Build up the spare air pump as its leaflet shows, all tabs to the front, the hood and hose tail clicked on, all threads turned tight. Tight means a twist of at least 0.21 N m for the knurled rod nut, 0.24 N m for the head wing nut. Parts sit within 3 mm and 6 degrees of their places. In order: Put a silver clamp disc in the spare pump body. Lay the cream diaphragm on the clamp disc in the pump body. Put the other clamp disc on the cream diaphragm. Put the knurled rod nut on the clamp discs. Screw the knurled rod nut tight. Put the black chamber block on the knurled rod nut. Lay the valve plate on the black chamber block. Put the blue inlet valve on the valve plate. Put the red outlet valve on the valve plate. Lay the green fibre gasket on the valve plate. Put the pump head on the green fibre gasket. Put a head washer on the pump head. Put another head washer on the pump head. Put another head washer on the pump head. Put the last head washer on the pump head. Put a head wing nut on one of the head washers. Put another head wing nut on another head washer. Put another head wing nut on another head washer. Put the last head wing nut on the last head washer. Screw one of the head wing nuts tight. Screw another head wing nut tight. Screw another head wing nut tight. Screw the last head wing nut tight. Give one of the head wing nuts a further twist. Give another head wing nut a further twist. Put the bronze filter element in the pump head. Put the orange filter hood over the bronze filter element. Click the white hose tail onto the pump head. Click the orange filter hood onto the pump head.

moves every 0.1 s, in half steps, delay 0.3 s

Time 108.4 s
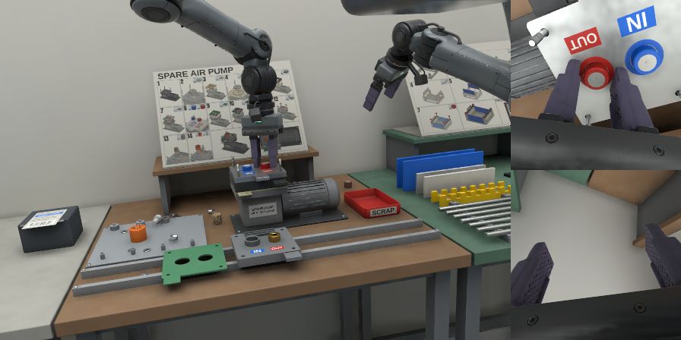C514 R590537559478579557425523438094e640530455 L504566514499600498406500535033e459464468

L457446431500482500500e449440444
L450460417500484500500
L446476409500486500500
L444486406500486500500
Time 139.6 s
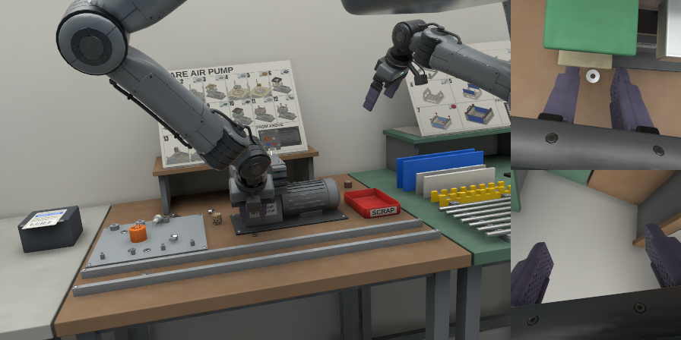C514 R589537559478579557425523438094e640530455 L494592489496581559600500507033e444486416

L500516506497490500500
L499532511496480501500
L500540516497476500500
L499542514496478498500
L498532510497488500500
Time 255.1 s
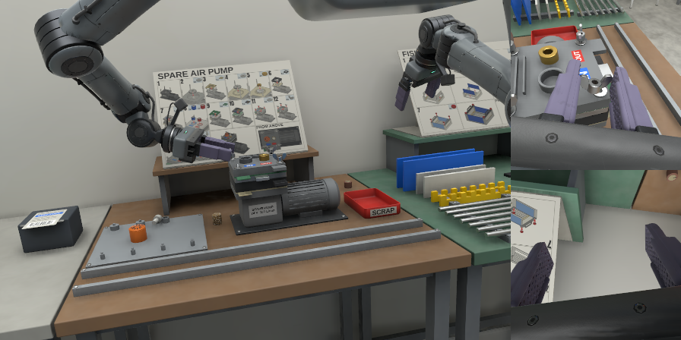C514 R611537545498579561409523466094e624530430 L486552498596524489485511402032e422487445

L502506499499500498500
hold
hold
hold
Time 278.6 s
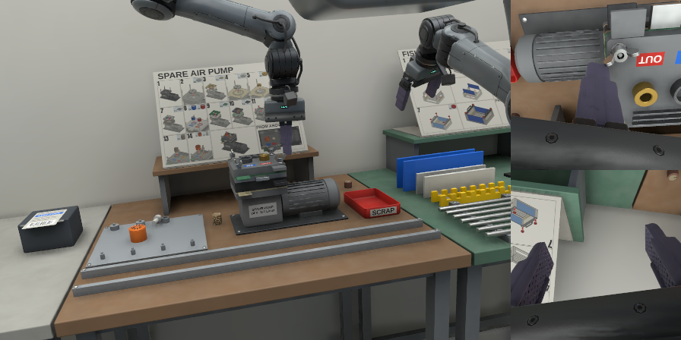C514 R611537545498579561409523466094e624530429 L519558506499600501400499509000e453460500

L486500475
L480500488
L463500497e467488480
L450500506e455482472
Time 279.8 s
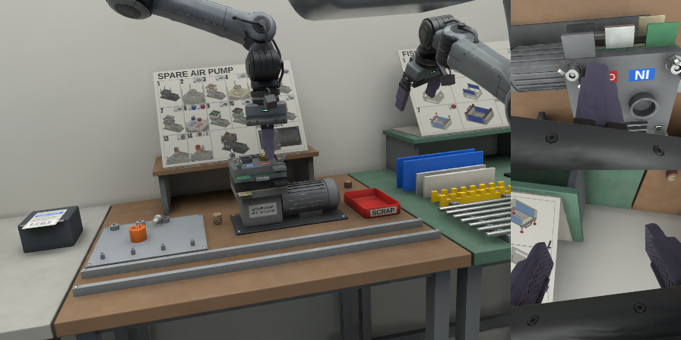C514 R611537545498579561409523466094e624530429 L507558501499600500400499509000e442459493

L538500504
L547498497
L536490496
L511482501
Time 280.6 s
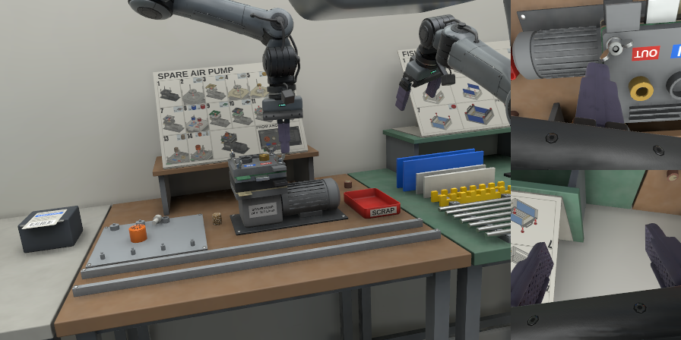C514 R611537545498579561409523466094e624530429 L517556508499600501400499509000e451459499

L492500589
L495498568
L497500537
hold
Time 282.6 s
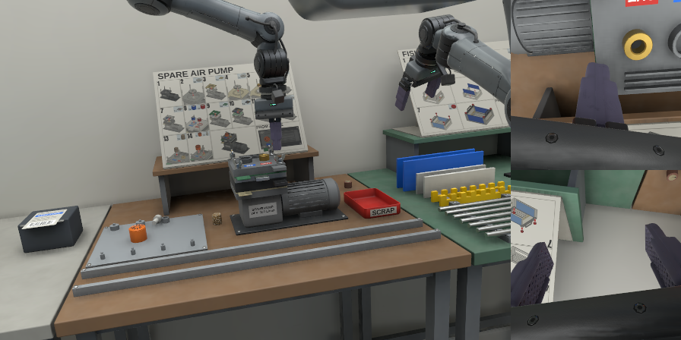C514 R611537545498579561409523466094e623530429 L512558520500600500400500510000e450458499

L472500519
L491500536
L503500550
L509500550e528496521
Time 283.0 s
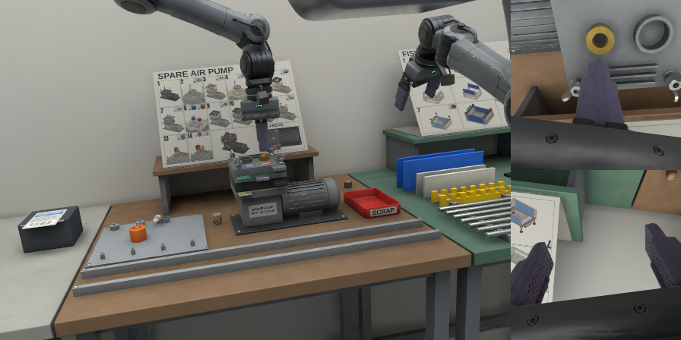C514 R610537545498579561409523466094e623530429 L503558522500600500400500510000e444457495

L510500539e527494519
L512500524
L520500512
L537500503
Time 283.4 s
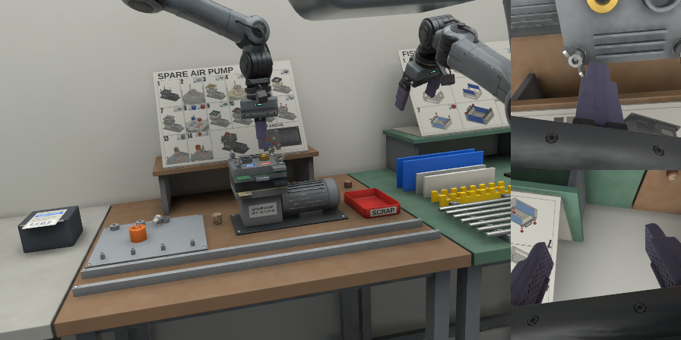C514 R611537545498579561409523467094e624530429 L504558531500600500400500510000e447456497

L551500496
L548500488
L528500481
L507500462
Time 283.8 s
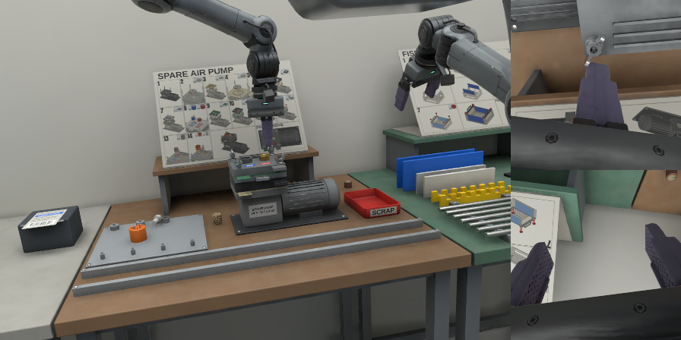C514 R610537545498579561409523466094e624530429 L508558534499600500400500510000e452456500

L498500449
L493500448e476498487
L490500461e481494490
L486500478
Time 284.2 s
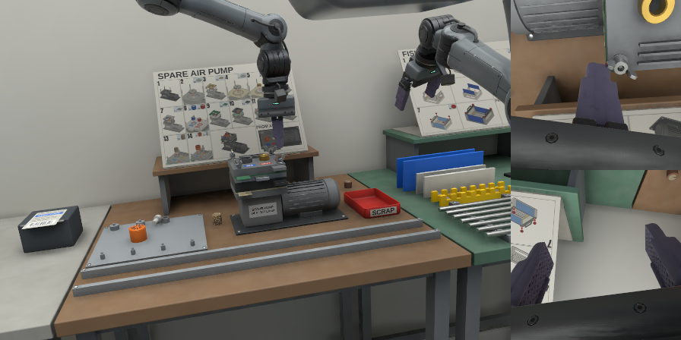C514 R611537545498579561409523466094e624530429 L515558528500600500400500510000e455458501

L480500488
L463502497
L450502506
L452502512
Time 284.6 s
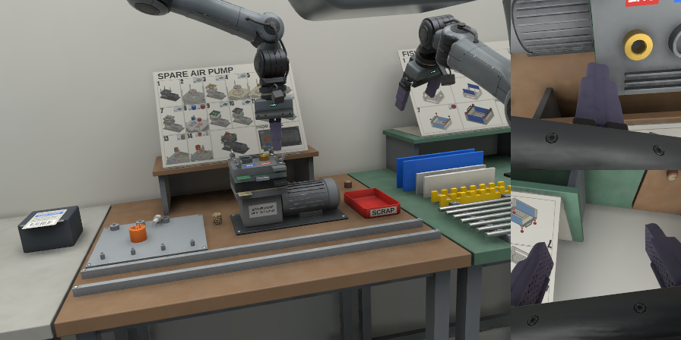C514 R611537545498579561409523466094e623530429 L513558521500600500400500510000e450457499

L470500518
L491500536
L504500551
L510498552
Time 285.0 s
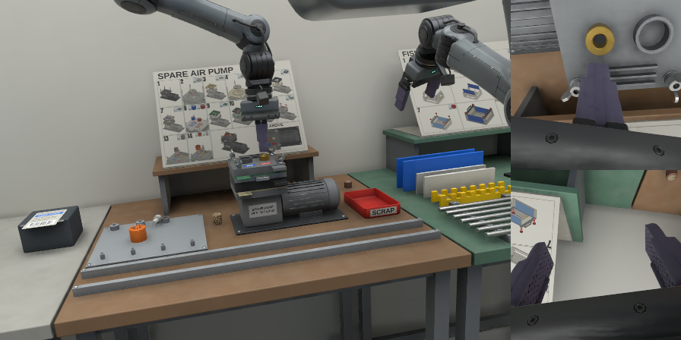C514 R610537545498579561409523466094e623530429 L503558522500600500400500510000e444457495

L510498539
L512500524
L520502512e519494513
L538500502
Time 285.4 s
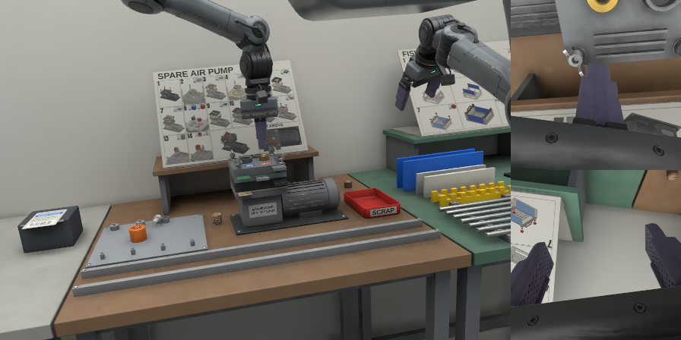C514 R611537545498579561409523466094e624530430 L504558532500600500400500510000e447457497

L550500494
L546500487
L531500481
L510500465
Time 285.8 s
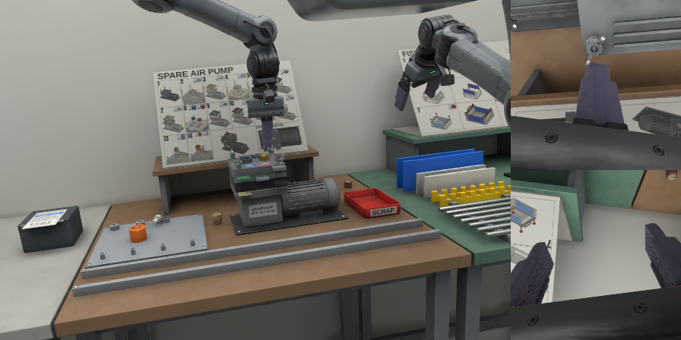C514 R610537545498579561409523466094e624530430 L509558533500600500400500510000e452456500

L497502450
L491502450
L490500461
L488498476
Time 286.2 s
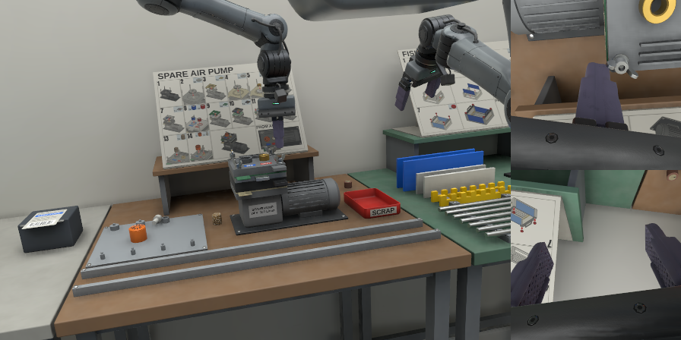C514 R611537545498579561409523466094e623530430 L515558528500600500400500510000e455458502

L480500488
L462502498e473488484
L449502504
L452502512
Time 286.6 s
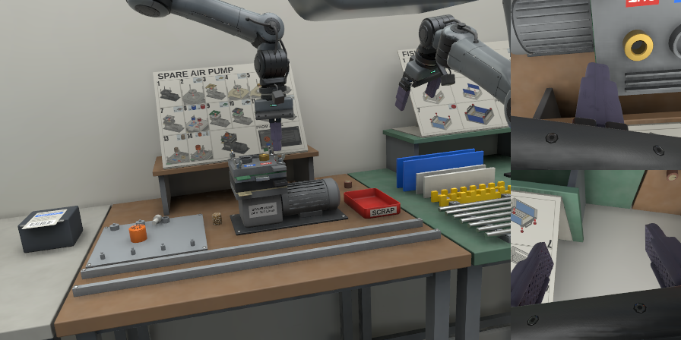C514 R611537545498579561409523466094e623530430 L513558520500600500400500510000e450458499

L472500519
L491500536
L504500551
L510498552
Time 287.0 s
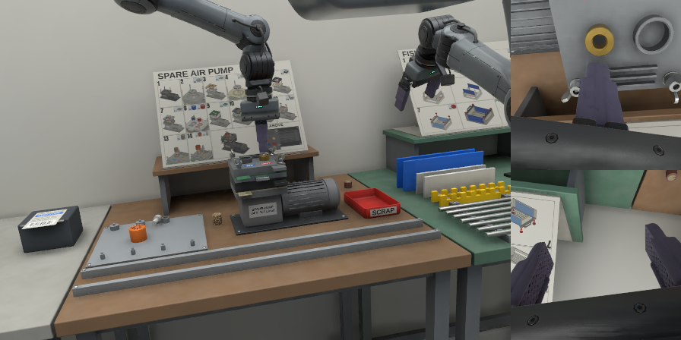C514 R610537545498579561409523466094e623530429 L503558522500600500400500510000e444457495

L511498541
L512500524
L515500511
L512500505
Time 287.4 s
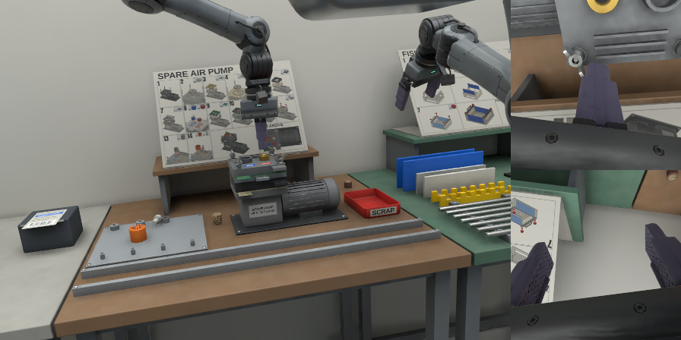C514 R611537545498579561409523466094e624530429 L504558532500600500400500510000e447457497

hold
hold
hold
L524500498
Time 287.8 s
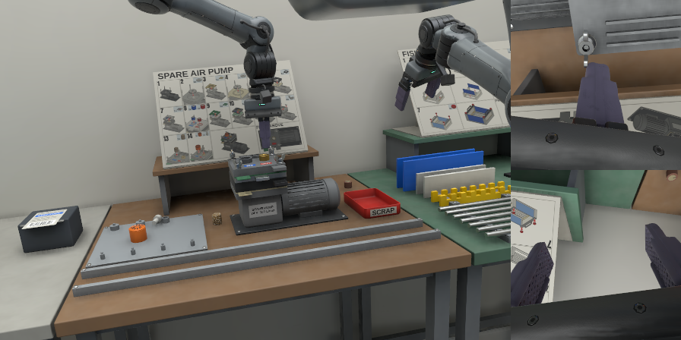C514 R611537545498579561409523466094e624530429 L506558534500600500400500510000e451457499

L547500494
L549500487e526500515
L531500481
L507500465
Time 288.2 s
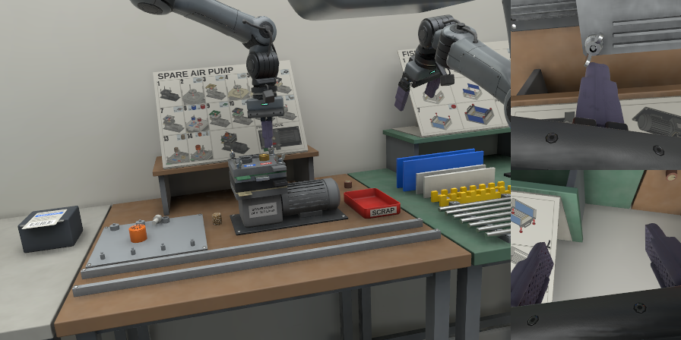C514 R610537545498579561409523466094e624530429 L509558533500600500400500510000e452457500

L496502449
L490502448
L490500461
L488500476
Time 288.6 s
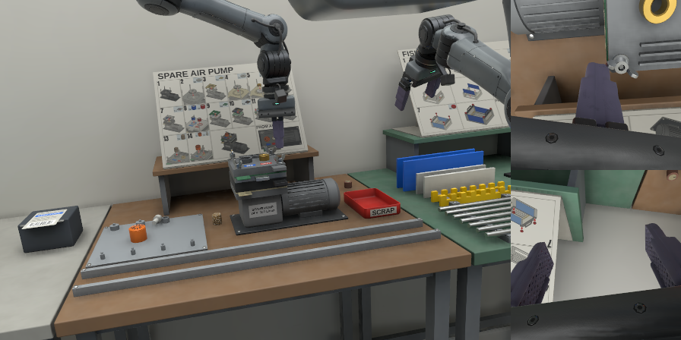C514 R611537545498579561409523466094e623530430 L515558528500600501400500510000e455458502

L480500488
L463502497
L450502506
L454500511e476488484
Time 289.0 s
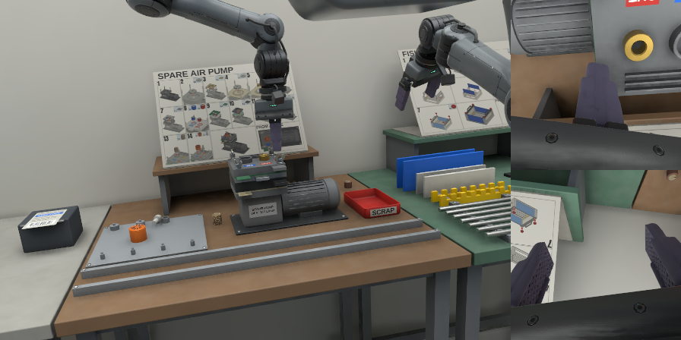C514 R611537545498579561409523466094e623530429 L512558521500600500400500510000e450459499

L470500518
L493500538
L504500551
L510500552
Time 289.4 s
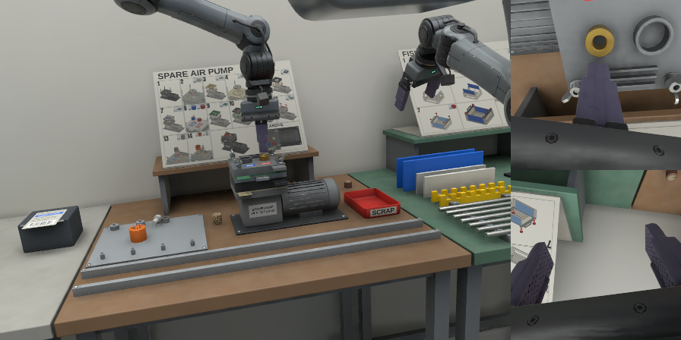C514 R611537545498579561409523466094e623530429 L504558521500600500400500510000e444457495

L511498541
L514500522
L520500512
L537500503
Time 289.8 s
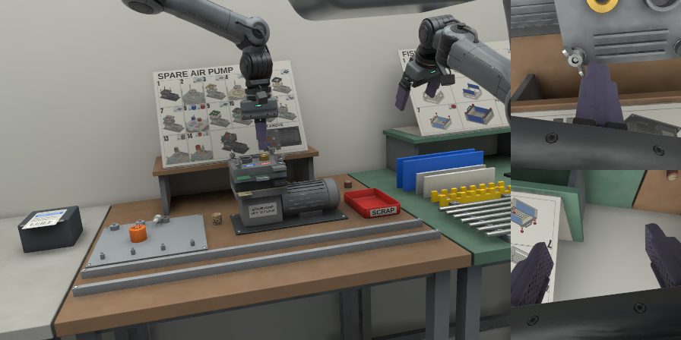C514 R611537545498579561409523466094e624530429 L504558532500600500400500510000e447457497

L549498495e533498520
L537490494e522496513
L512482495e503488503
L479482484e477488488
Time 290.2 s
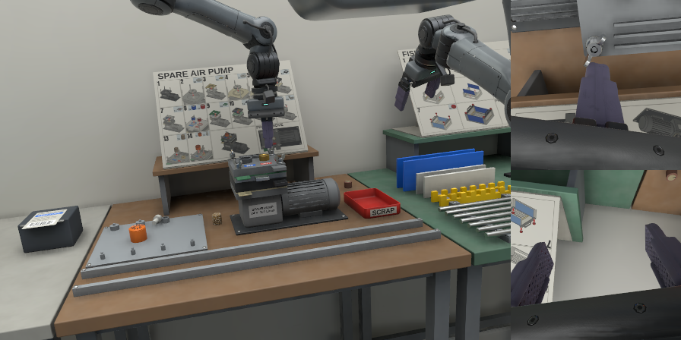C514 R610537545498579561409523466094e624530429 L509558533500600500400500510000e452458500

L453486472e453490472
L426492453e427490452
L406498439e410490432
L410500440e420492431
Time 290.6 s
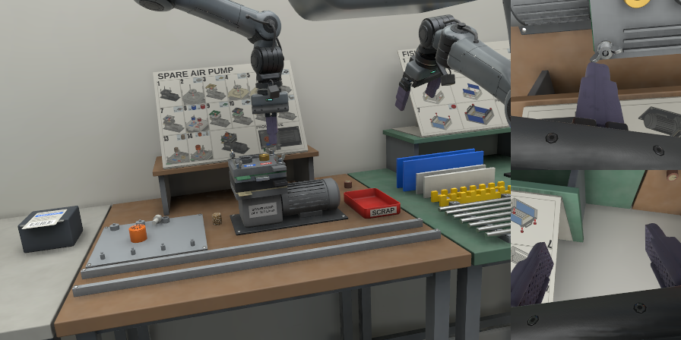C514 R611537545498579561409523466094e623530429 L509555531500600500400500510000e453455500

L428500453e438494440
L462500474e469498466
L488500492e492498491
hold
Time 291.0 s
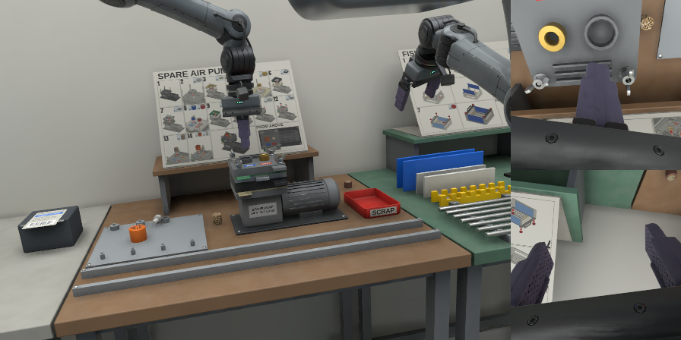C514 R610537545497579561409523466094e623530429 L491554519500600500400500510000e435453487

hold
L501510502
L501518502500498500500
L501516502
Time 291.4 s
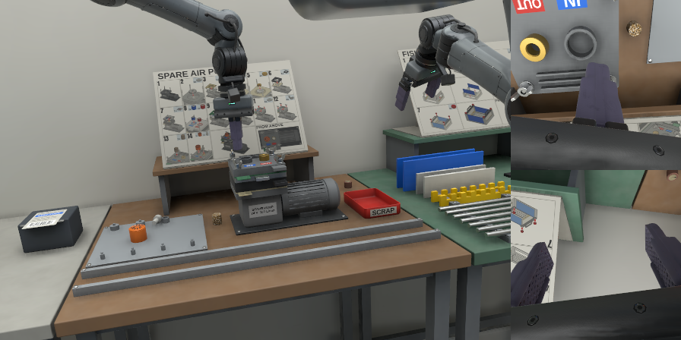C514 R611537545498579561409523466094e624530429 L488554517500600500400500510000e431453483

L498510501
L492506497
L482502494
L465500499
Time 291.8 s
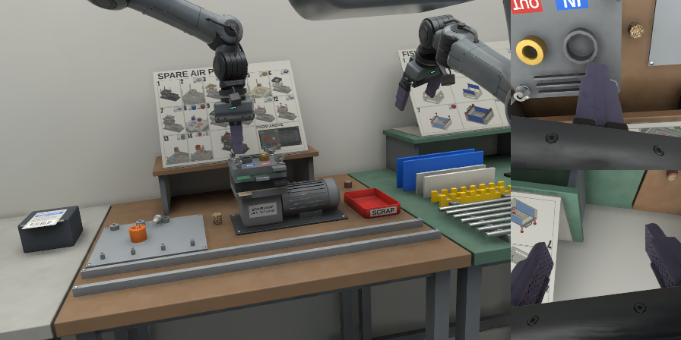C514 R611537545498579561409523466094e624530429 L488557517500600500400500509000e432454484

L450500506
L454500511
L470500518
L491500536
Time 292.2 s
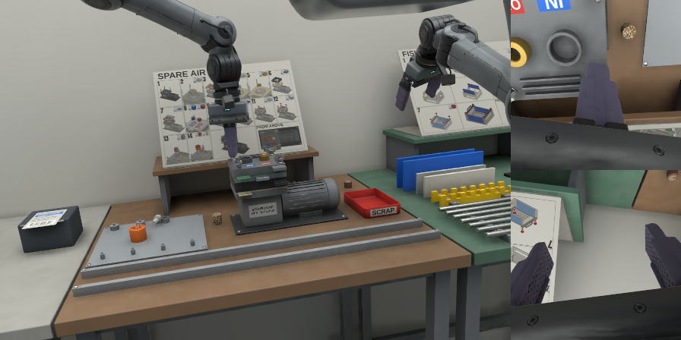C514 R611537545498579561409523466094e624530429 L483558517500600500400500509000e430455481

L504500551
L507498552e523492530
L510498539
L511500522
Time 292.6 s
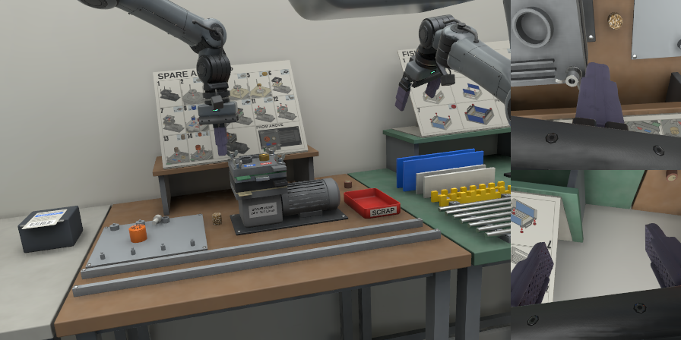C514 R611537545498579561409523466094e624530429 L478558522500600499400500509000e428454479

L520500512
L537500503
L551500496
L546500489
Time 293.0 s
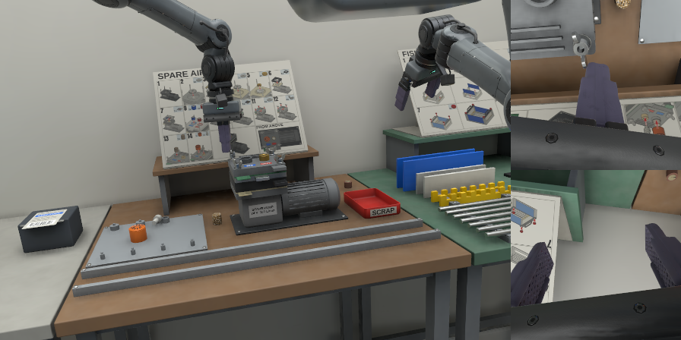C514 R611537545498579561409523466094e623531430 L479558529500600500400500509000e433454485

L528502481
L509502464
L497500447
L490500448
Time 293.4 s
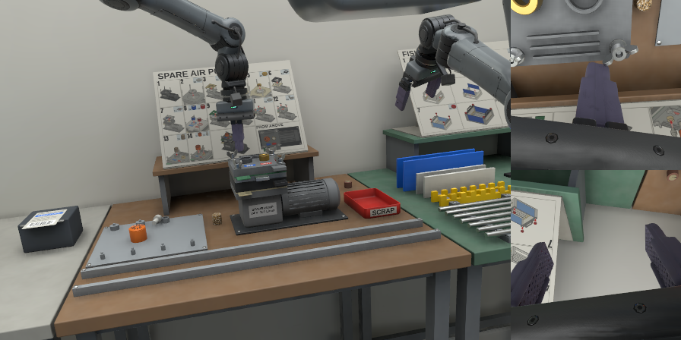C514 R611537545498579561409523466094e623531430 L489558528500600500400500509000e437455489

L489502459
L488500476
L482500489e490492488
L465500499
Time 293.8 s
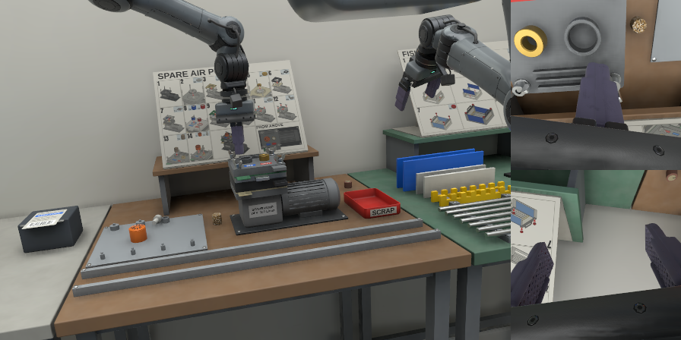C514 R611537545498579561409523466094e623531430 L488558518500600500400500509000e433456485

L450500506
L452500512
L469500519
L490500538
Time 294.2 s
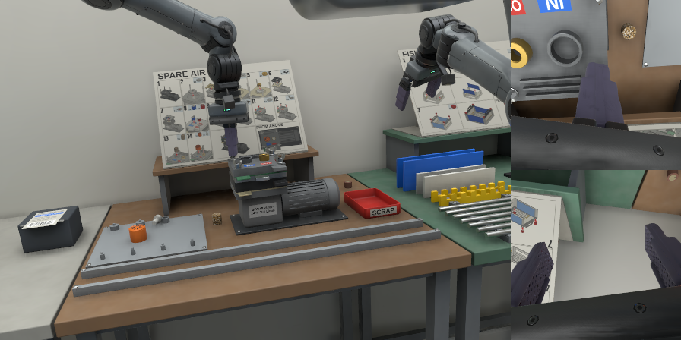C514 R611537545498579561409523466094e624530429 L483558516500600500400500509000e430454481

L503500553
L507500552
L510500539
L514500522
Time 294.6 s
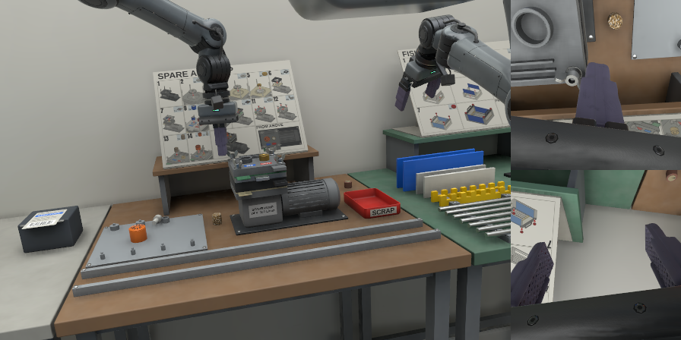C514 R611537545498579561409523466094e624530429 L477558520500600500400500509000e428454479

L520500512
L537500503e521500522
L551500496e524498525
L546500489
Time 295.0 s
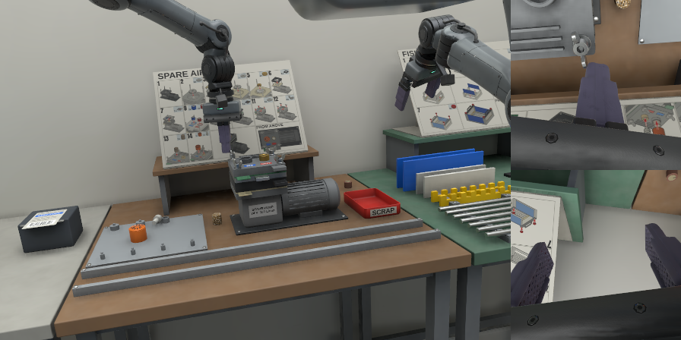C514 R611537545498579561409523466094e624530429 L480558529500600500400500509000e433455484

L528500481
L507500465
L498500449
L490500448
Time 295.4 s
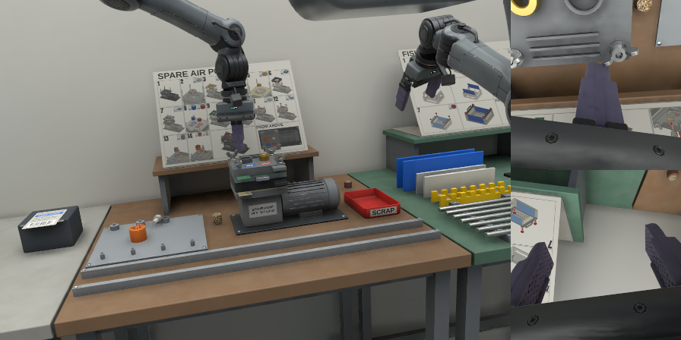C514 R611537545498579561409523466094e624530429 L489558528500600500400500509000e437455489

L489502459
L488500476
L481500487
L463500497
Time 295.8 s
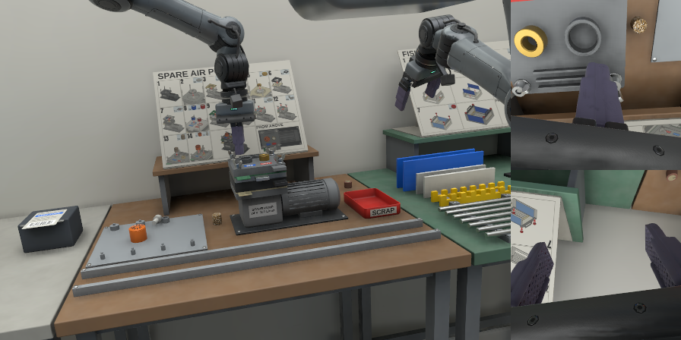C514 R611537545498579561409523466094e623530429 L489558519500600500400500509000e433455485

L449500504
L452500512e484488482
L472500519
L493500538
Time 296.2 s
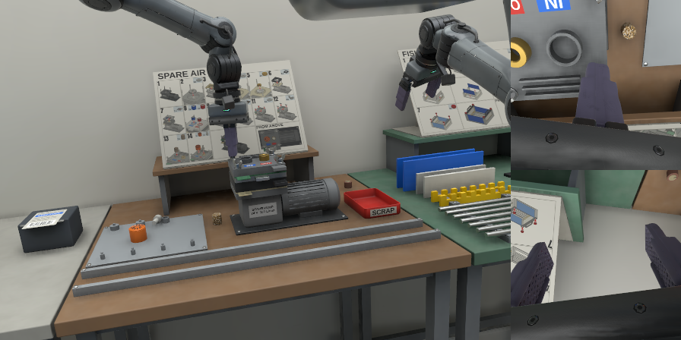C514 R611537545498579561409523466094e623530429 L484558516500600500400500509000e429455480

L504500551
L509500550
L510500539
L512500524
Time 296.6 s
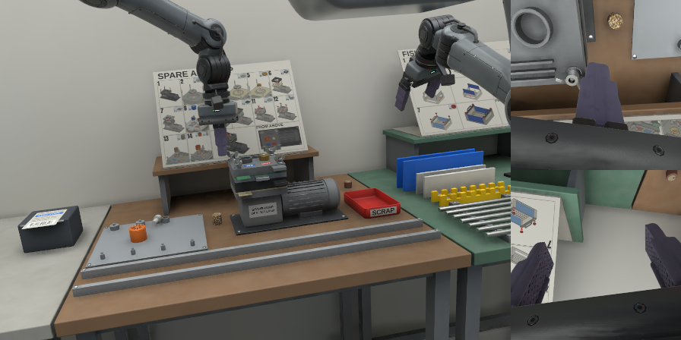C514 R611537545498579561409523466094e624530429 L478558522500600500400500509000e428454479

L519500513
L537500503
L551500496
L548500488
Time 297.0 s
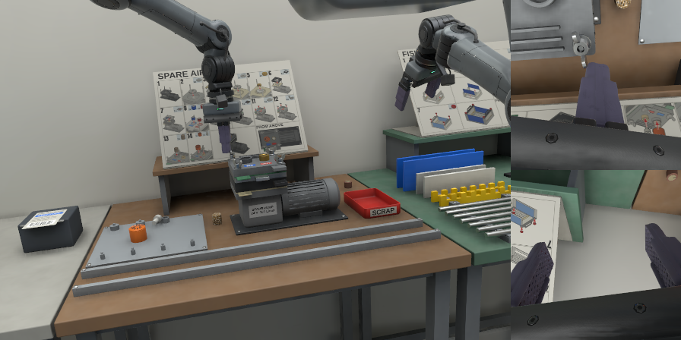C514 R611537545498579561409523466094e624530429 L480558529500600500400500509000e433454485

L530500485e512500511
L511500491e504496505
hold
hold
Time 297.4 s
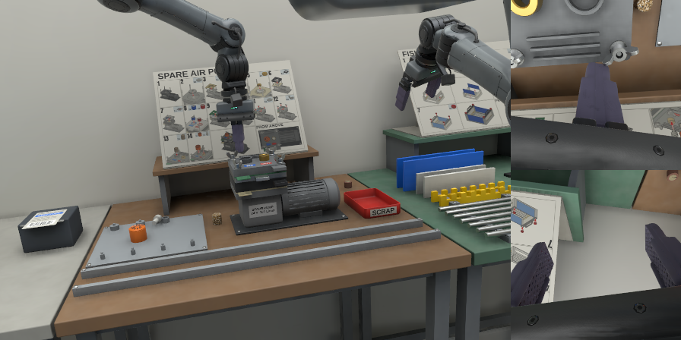C514 R611537545498579561409523466094e624530429 L488558528500600500400500509000e437456488

hold
L496500474
L493500448
L487502445
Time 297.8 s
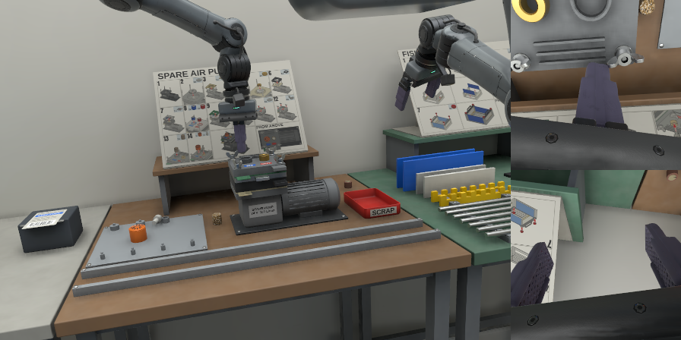C514 R611537545498579561409523466094e624530429 L490558527500600500400500509000e437455489

L489502459
L489500478
L481500487
L463500497
